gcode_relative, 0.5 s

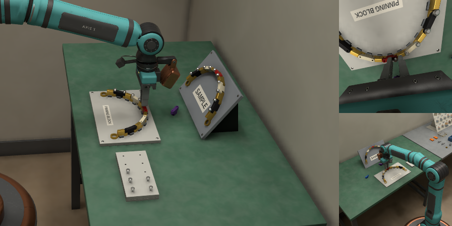R 644 157 53, 0 0 -100, -28 96 0, 16. Camera 738 -1436 1027, 0 84 -54, 99 6 9

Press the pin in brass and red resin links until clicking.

G91 G1 X0.9 Y0.5 Z8.9 A0.0 B0.0 C0.0 S16.6
